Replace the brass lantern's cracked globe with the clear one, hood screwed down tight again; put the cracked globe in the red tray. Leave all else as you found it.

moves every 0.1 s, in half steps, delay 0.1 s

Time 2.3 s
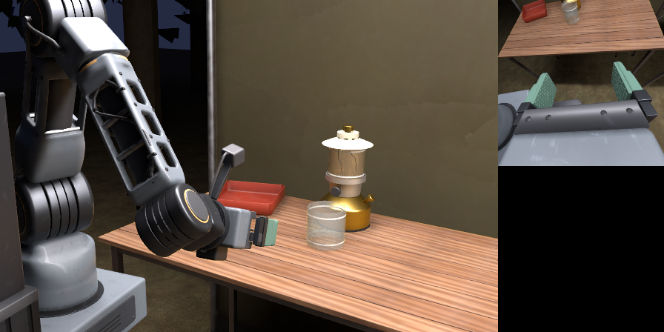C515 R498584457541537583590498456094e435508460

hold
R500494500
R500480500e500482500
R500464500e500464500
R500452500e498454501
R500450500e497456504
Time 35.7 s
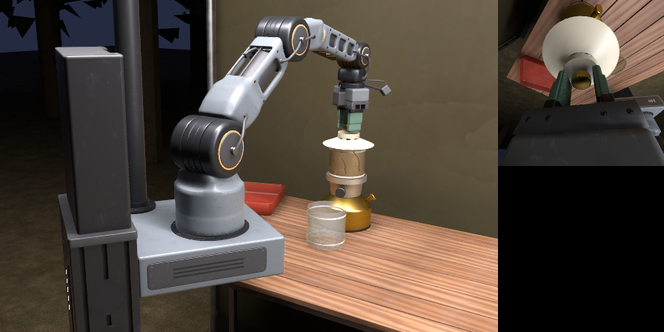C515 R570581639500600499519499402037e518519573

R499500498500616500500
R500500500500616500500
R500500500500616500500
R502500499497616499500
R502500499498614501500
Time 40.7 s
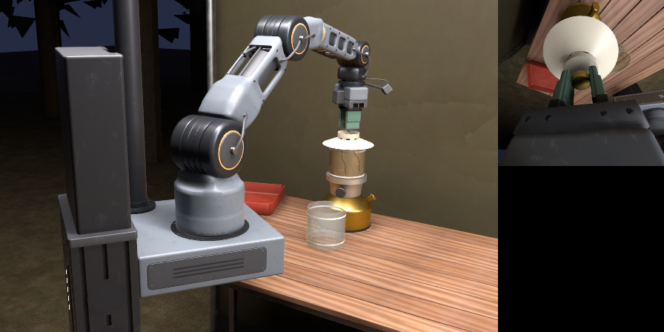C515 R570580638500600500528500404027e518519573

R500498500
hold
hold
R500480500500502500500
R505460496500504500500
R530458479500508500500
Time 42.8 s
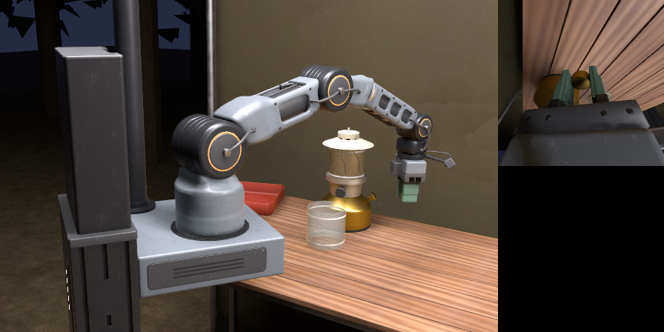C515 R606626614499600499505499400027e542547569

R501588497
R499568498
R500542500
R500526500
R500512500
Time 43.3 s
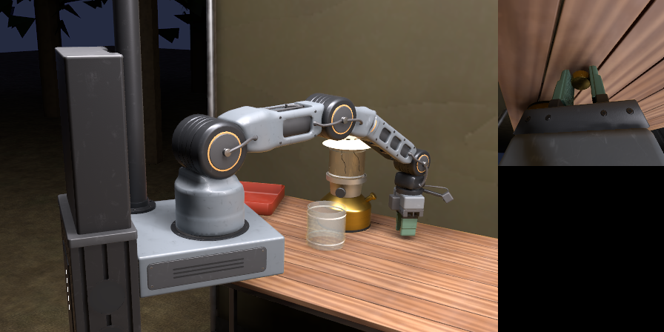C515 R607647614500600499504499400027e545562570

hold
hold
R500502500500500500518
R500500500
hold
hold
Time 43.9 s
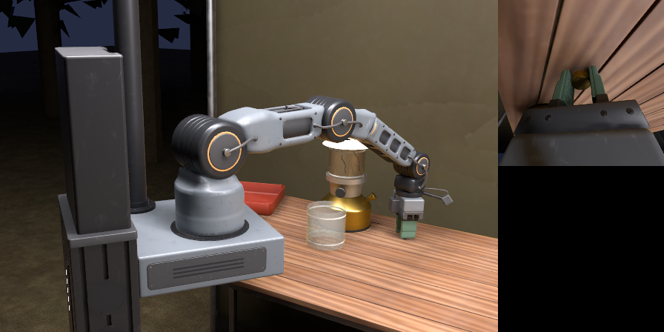C515 R607648614500600500504500400027e545563570

hold
hold
hold
hold
R500480500501500497500
R503458501503496492500
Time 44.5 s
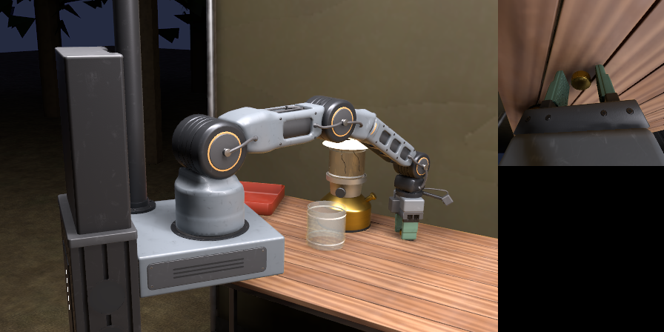C515 R607648614500600500504500400045e545563570

R504428503505494487500
R504410503505492482500
R502396504506490480500
R497392504506490480500
R496390506506490480500
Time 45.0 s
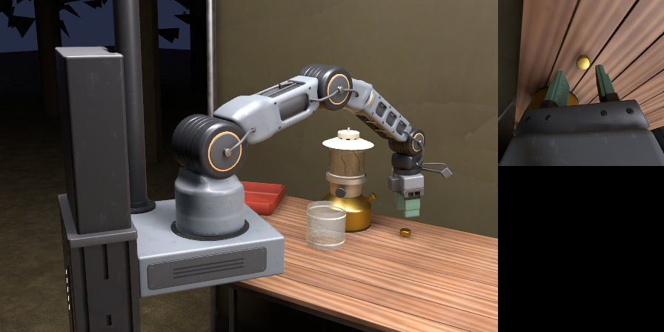C515 R608626614515599505511503401045e539537568

R495390509505488478532
R491392513505488478500
R485392516505488478500
R478394519507488477500
R471398523507488477500
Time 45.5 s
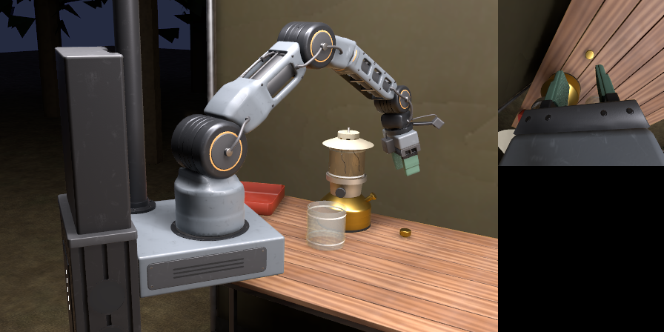C515 R605598617533593512522505403045e526516562

R461404530507488477500
R453410536507488477500
R440422542506488475500
R432430548506488475500
R425440552507488477500
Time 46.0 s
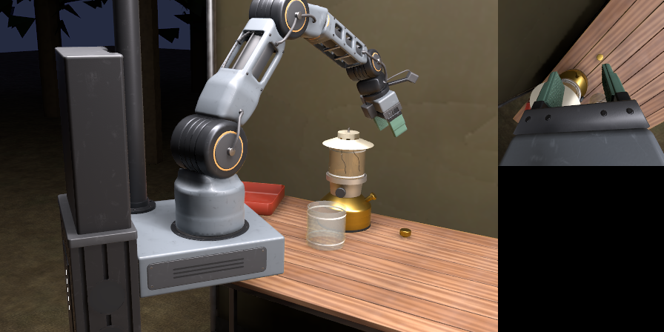C515 R594576625550584521533504406068e514505558

R423450552507488477500
R423474552507488477500
R429498547507488477500
R457530530506490480500
R484548512506492484500
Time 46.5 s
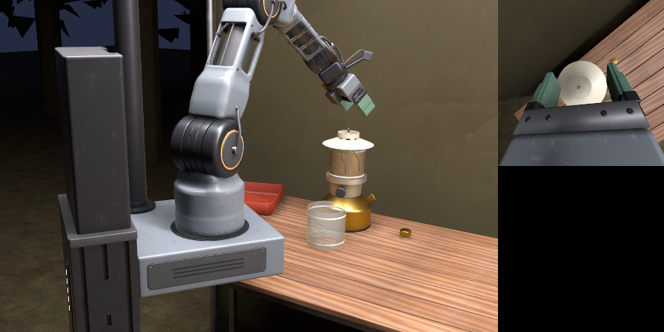C515 R574567638564570532543501410077e501499557

R499540503503496492500
R501518502501498497500
R500504500
hold
hold
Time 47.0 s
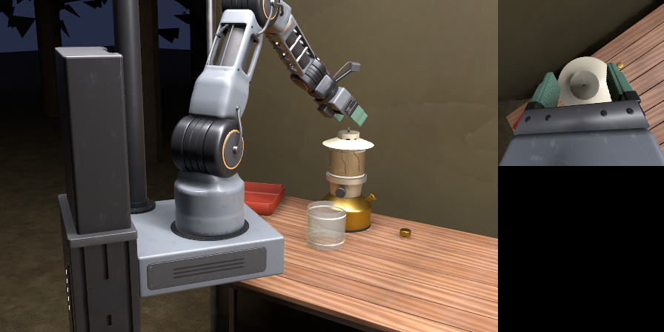C515 R572574640567564536547500412077e501501559

hold
hold
R502516499
R502532499
R500540500
R500536500500500500460
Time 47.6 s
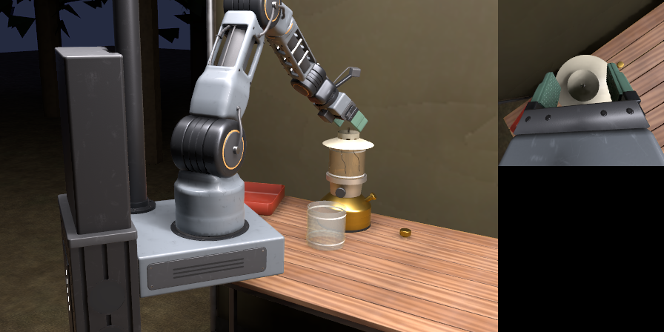C515 R573578640568564536547500412077e502501560

R500526500500500500460
R500516500500500500460
hold
R499502498500500500460
R500500500500500500460
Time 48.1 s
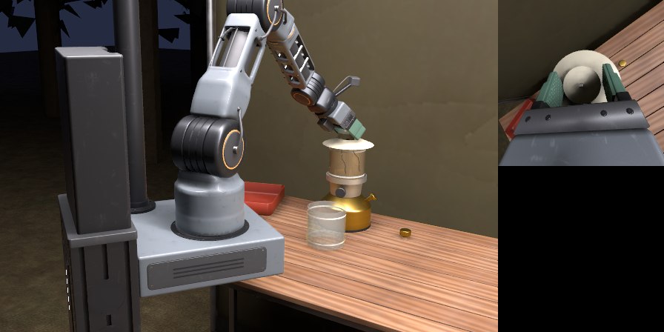C515 R572583640568564536547500412058e503503563

R500500500500500500460
R500500500500500500490
R500500500500500500490
R500500500500500500490
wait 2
R500484500
R500466500
R500444500
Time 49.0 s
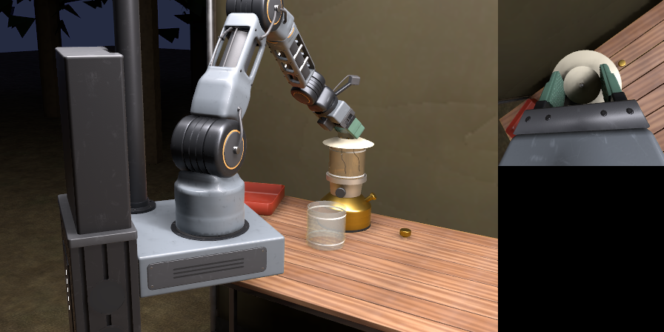C515 R572581640567565536547500412058e503503562

R501428497501504497500
R509414487501508497500
R518412469500510500500
R532446438500512500500
R544488412500512500500
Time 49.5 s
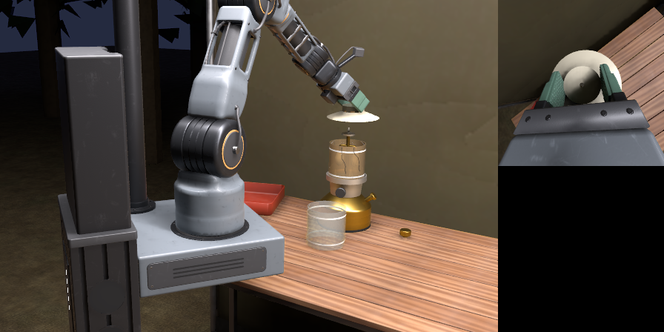C515 R576562633570564531541500409058e499497553

R549522403500514500500
R547536404500514500500
R544550408500514500500
R543560413500514500500
R539570419498516501500
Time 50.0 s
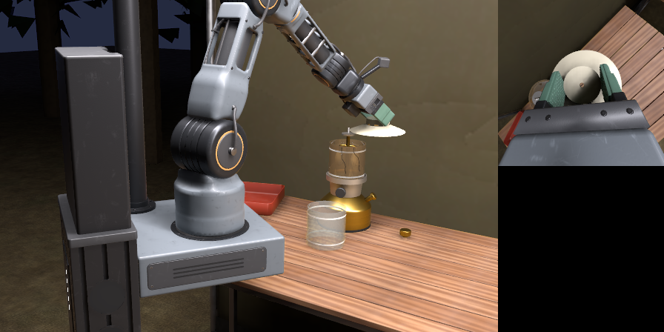C515 R587570611573564524531500405058e501495547

R535574425498516501500
R532580429500514500500
R532586432500514500500
R528590438500514500500
R525592441500514500500
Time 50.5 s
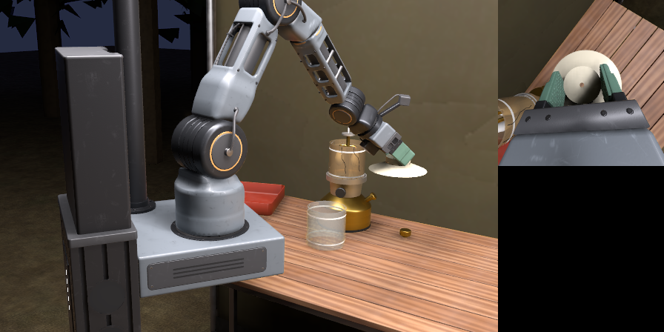C515 R597594591575564513517500401058e513501549

R524592444500512500500
R523596447499512498500
R520598455499514498500
R516602464500514500500
R511604472500512500500
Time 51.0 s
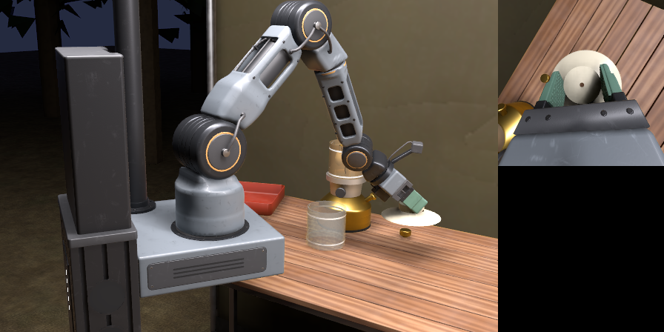C515 R603619578577564504505500400058e530515555

R506602480500510500500
R502584490500508500500
R498562496500506500500
R497540499
R497524499500502500500
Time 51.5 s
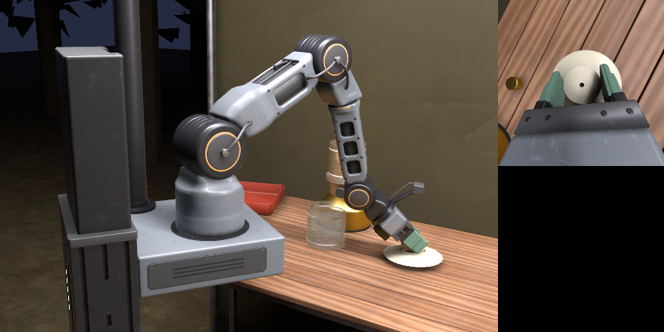C515 R604639576577564499499500400058e539528560

R500510500
hold
hold
R500500500497500499520
hold
hold
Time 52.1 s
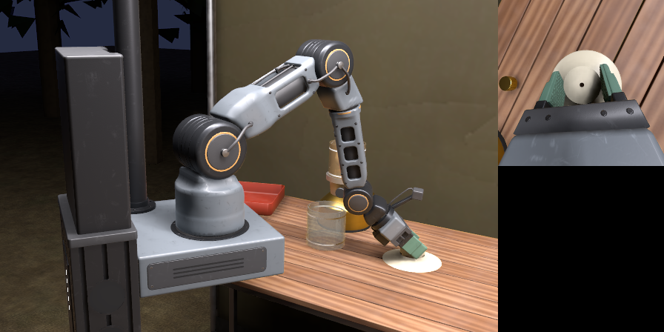C515 R604641576577564499498500400058e540531561

R500500500500500500500
hold
hold
hold
hold
R500482500500498500500
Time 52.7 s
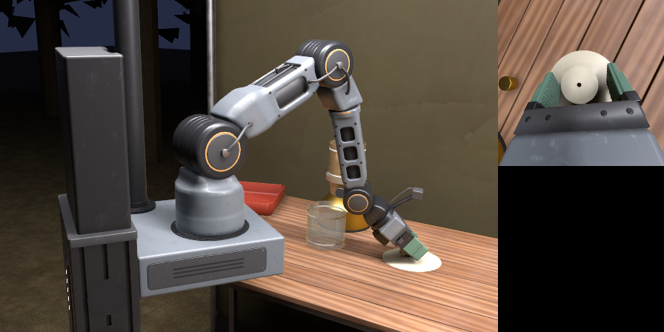C515 R604641576577564498498500400078e540531561

R501458502500496500500
R500430504500494500500
R499410507500492500460
R494398516502490499460
R490398525502490499460
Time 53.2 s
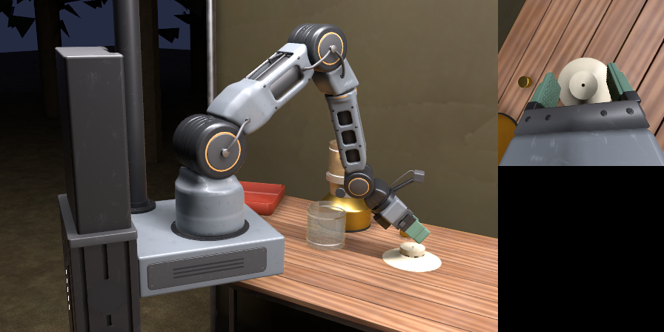C515 R604625577577564502503500400077e531517556

R483400539500490500460
R479406550500490500460
R475410559500488500461
R472416562500488500500
R470418567500488500500
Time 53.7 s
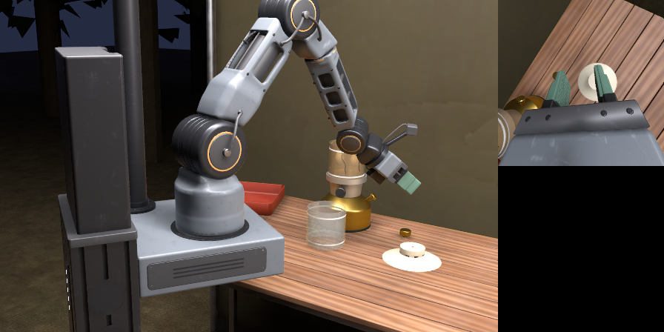C515 R599602587577564509512500401037e519505552

R469422570499486498500
R467426574499486498500
R464430577502488499500
R463436580502488499500
R462440583500486500500
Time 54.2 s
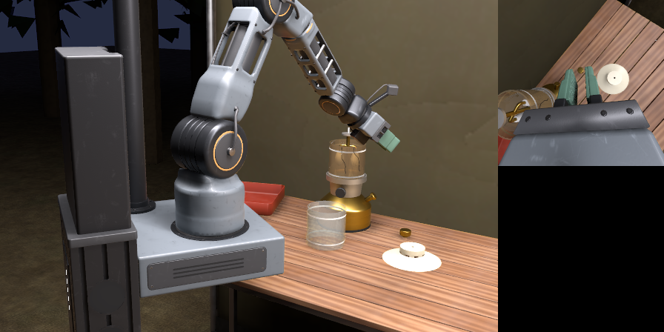C515 R590582605576563518523500403016e506498550

R459448586500486500500
R456454590500486500500
R455462595500486500500
R455470595500488500500
R454480598502488499500
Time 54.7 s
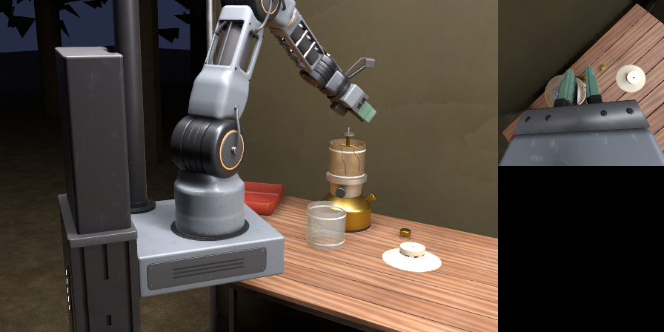C515 R578568631573563528536500407016e500499556

R455494595502486499500
R463530575500486500500
R474564552500488500500
R486576527500492500500
R495566509502494499500
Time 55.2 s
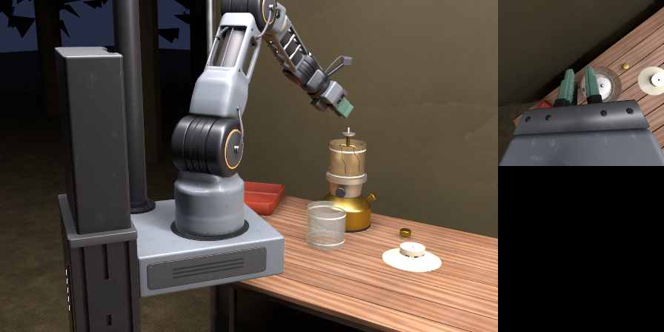C515 R569572649570563535545500411016e501504565

R499542498
R501520497
hold
hold
hold
